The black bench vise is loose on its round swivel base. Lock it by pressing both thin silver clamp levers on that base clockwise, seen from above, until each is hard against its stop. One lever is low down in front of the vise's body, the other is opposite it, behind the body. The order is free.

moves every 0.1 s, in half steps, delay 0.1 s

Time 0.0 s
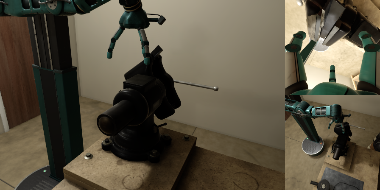C522 R494539434500600500454500411148t500416653i573542653m427542653e430497450

hold
R505494504496500498500
R513484511491502493500
R523474519487504489500
R529468525483504487500
R531466533477504486500
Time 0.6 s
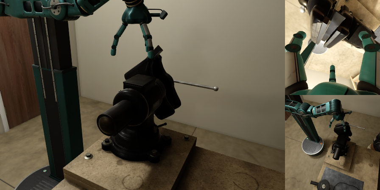C522 R498535436506600492452496412148t500416653i573542653m427542653e432501453

R534466538474504483500
R533470539471502483500
R527478537469502484500
R520488537467500485500
R515496537466498486500
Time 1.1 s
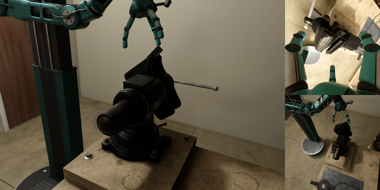C522 R507527445520592466448481417148t500416653i573542653m427542653e436510465

R509504534467496487500
R503510533465494488500
R499518529465492488500
R492526526466490490500
R486530523469490491500
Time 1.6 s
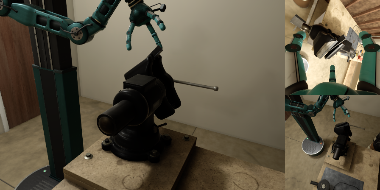C522 R508529453533573441449461423148t500416653i573542653m427542653e437526480

R482534520469488491500
R475538517468486489500
R472540515468486489500
R468542510469486491500
R466544506470486490500
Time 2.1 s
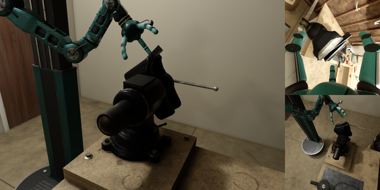C522 R503538458548549427454443432148t500416653i573542653m427542653e427549489

R463544501469484488500
R461544498469484488500
R459542494471484487500
R457540491473484486500
R454538486473484486500
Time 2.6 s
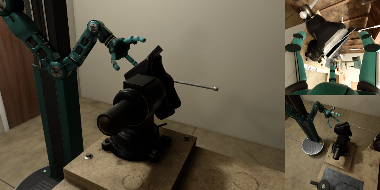C522 R493549458564522426457431442148t500416653i573542653m427542653e405570492

R453538484474482483500
R454534481474482483500
R454530478474484483500
R459526478478486483500
R464522479481488484500
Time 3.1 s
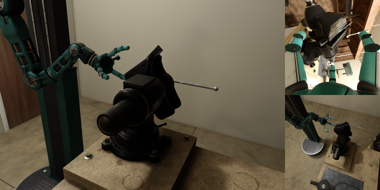C522 R481558453576494435454424453148t500416653i573542653m427542653e376583491

R472514484485490486500
R478510487489494490500
R488506491492496495500
hold
R499502498500500500500
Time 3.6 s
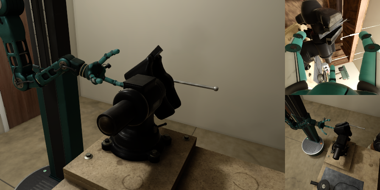C522 R475560450579480442450424458148t500416653i573542653m427542653e362585492

hold
R500500500
R500504500
R500514500e500516500
R500530500e502532499
R500542500e500542500
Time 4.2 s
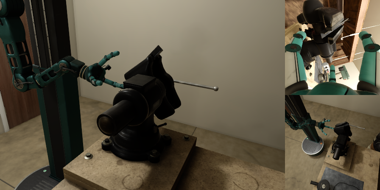C522 R474563450579480442450424458148t500416653i573542653m427542653e362586492

R500550500e498542501
R500550500e497542502
R500544500e498540501
R500538500e500540500
R500540500e500540500
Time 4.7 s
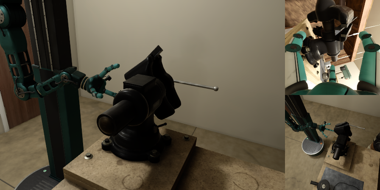C522 R475576450579480442450424458148t500416653i573542653m427542653e361598492

R500538500e500540500
R500538500e500540500
R500538500e502540499
R500538500e500540500
R500532500e502540499
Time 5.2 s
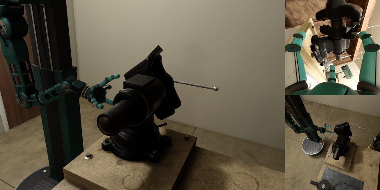C522 R475587450579480442450424458148t500416653i573542653m427542653e361609492

R500520500e506532499
hold
hold
hold
hold
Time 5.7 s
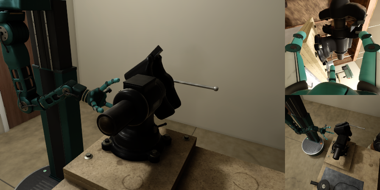C522 R475590450579480442450424458148t500416653i573542653m427542653e362615492

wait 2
R500500500
Re506512499
Re510522497
R500498500e514526496
Re516528495
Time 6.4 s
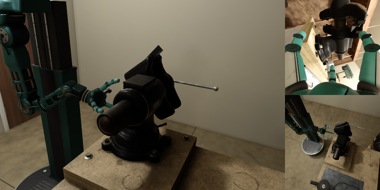C522 R475590450579480442450424458148t500416653i573542653m427542653e363618491

Re519532496
Re522536494
Re525536494
Re526536493
Re528536492
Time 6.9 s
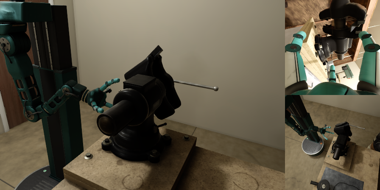C522 R475590450579480442450424458148t500416653i573542653m427542653e368627490

Re528536492
Re528532492
Re526528493
R500500500e525526494
Re520522495
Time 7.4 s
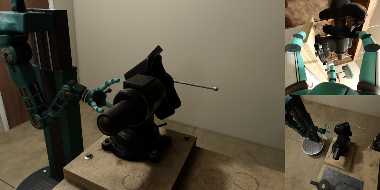C522 R475590450579480442450424458148t500416653i573542653m427542653e376636488

R500502500e516516495
Re510510497
hold
hold
hold
R511502498503500498500t500506500i495497500m505497500
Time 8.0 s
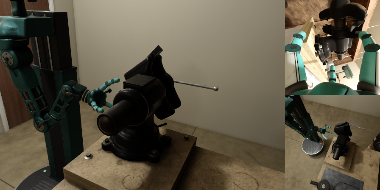C522 R475590450579480442450424458148t500416653i573542653m427542653e380639487

R523502496507498496500t500512500i490494500m510494500
R528504492507498496500t500511500i490494500m510494500
R528504492507498496500t500509500i491495500m509495500
R526502493507498496500t500506500i491495500m509495500
R526502493509498495500t500505500i491495500m509495500
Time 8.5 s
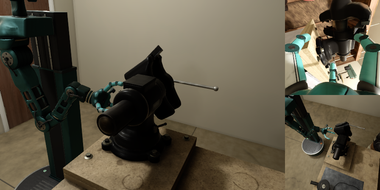C522 R480591448579480442448428454126t500429653i562536653m438536653e383638486

R528502492509500495500t500505500i491495500m509495500
R528502492507500496500t500507500i497498500m503498500
R527502495507498496500t500508500i496498500m503498500
R526502493507498496500t500508500i497498500m503498500
R525502494507500496500t500501500i491495500m509495500
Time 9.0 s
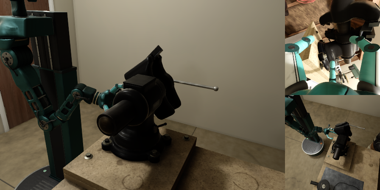C522 R488591446579481441445434448104t500439653i552530653m448530653e387636484

R523500496505500497500t500497500i499499500m501499500
R513500499503500498500t500502500m500500499
R504500500t500507499i493496499m507496499
Rt500515499i482490498m518490498
Rt500501500i500500499m500500501
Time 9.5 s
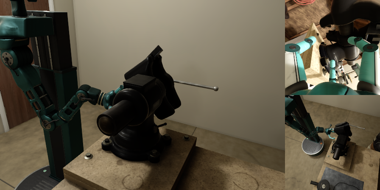C522 R493591445578481440444438446093t500443653i547527653m453527652e390635484

Rt500496500i508505500m492505500
hold
Rm494503500
R502500499t500503500i496498500m504498500
R512500497503498498500t500510500i490494500m510494500
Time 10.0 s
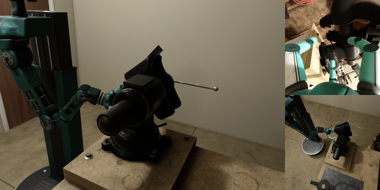C522 R493591445578481440444438446095t500444652i548528652m452528652e390635484

R526500496507498496500t500503500i497498500m503498500
R532502495510498497500t500511499i487493498m512493498
R532504495512498497500t500503500i497498500m503498500
R530502491512498497500t500505500i497498500m503498500
R528502492511498498500t500507499i492496499m508495499
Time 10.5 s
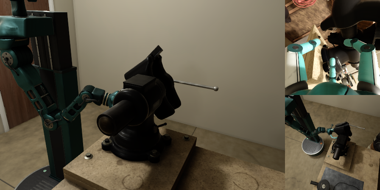C522 R499592444578483440443443441070t500455652i537521651m463521652e395633482

R525502492512496500500t500514498i483490496m518490496
R525502492512496500500t500500501i502501501m498501501
R524502490510496501500t500495501
R523502491511496503500
R520502490511496503500t500497500
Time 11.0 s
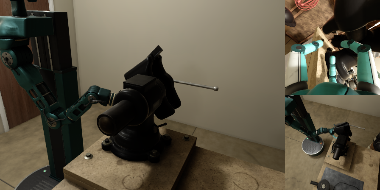C522 R507593442580489441444450434062t500459652i533519652m467519652e400629480

R519504489511496503500
R521502488511498503500
R522502487511498503500
R523502484510498501500
R520502483507500500500
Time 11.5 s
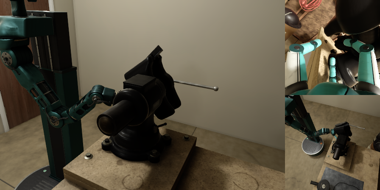C522 R513593438582497442447456427070t500457652i538522653m462522653e405625476

R511502491
R503500498
hold
hold
R504500495503500501500t500502500i497498500m503498500
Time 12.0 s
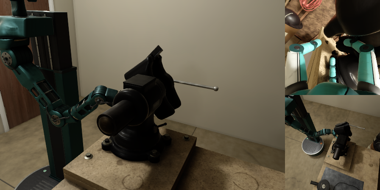C522 R515594436582499442447459426070t500457652i538522653m462522653e407623475

R511502491503502501500t500508500i492496500m508496500
R514502492t500512500i490494500m511494500
R512502493502502499500t500504500i495497499m505497499
R512502493502502499500t500511497i485491495m515491495
R513502490501502502500t500503500i497499500m502499500
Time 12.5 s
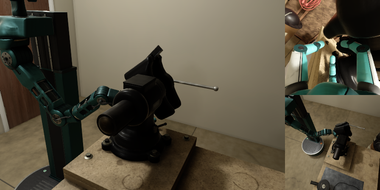C522 R518594434581500441446460426051t500466652i530517653m471517653e409622474

R514502492501502502500t500508498i491495497m509495497
R512504493t500498502i504502502m496502502
R512502493t500498501
R514500492501500497500i505503502m495503502
R514500492
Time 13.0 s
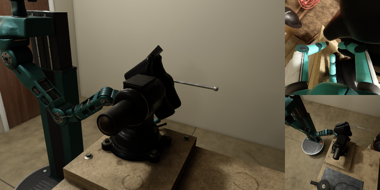C522 R522595432580501440446460426041t500470652i524514652m476514652e412619473

R512500493
R512498493501498497500
R513498494500496496500
hold
R502500499
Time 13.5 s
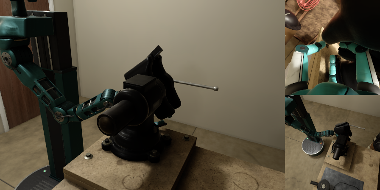C522 R525595430581499441445462425045t500469652i527515652m473515652e413617472

hold
hold
R509498495496496500500
R516494488489490502500
R517492485487490501500
R517492485486490499500
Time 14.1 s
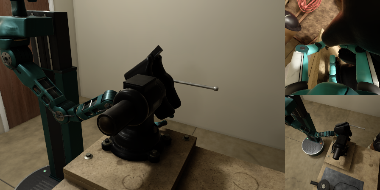C522 R528594429583497444448459425045t500469652i527515652m473515652e414615470

R517492485484490500500
R514490485480490502500
R514490485480492502500
R512490486481494500500
R511490487483498499500
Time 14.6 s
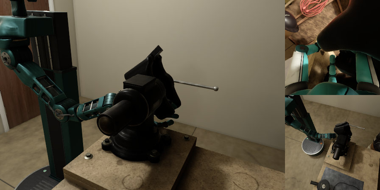C522 R532592425588490453455446428045t500469652i527515652m473515652e417610465

R509490488485502498500
R507490489485504498500
R505490490486506497500
R504492491488510496500
R502494492491514496500
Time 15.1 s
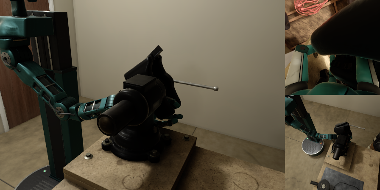C522 R534589421587481454453437438045t500469652i527515652m473515652e419608464

R500496493493518497500
R499494494495518496500
R498496497496512498500
hold
R498500501
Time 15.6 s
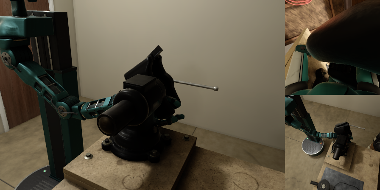C522 R534587419579475444443435450045t500469652i527515652m473515652e420608467

hold
R500500500502502499500t500497500i503502500m497502500
R499498498501510497500t500491500i508504500m492504500
R498496497500516496500t500490500i508505500m492505500
R495498496501522495500t500493500
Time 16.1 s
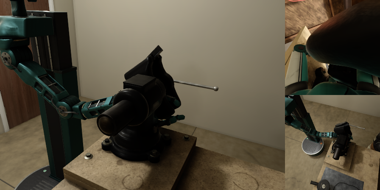C522 R534587419575474440440436453056t500464652i531518652m469518653e420608468

R493498497503524493500
R492500498504526491500
R491502496504526491500m498501500
R493502497503516493500
R496500498m497501500
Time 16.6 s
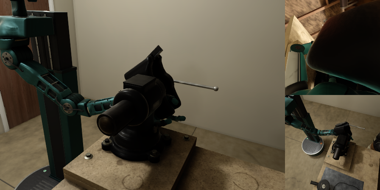C522 R532587417559471425426442466064t500459652i535520652m466520653e423607473

hold
hold
R495502499501508497500t500496500i504502500m493504500
R492502498501514495500m492504500
R493502497501514495500m492505499
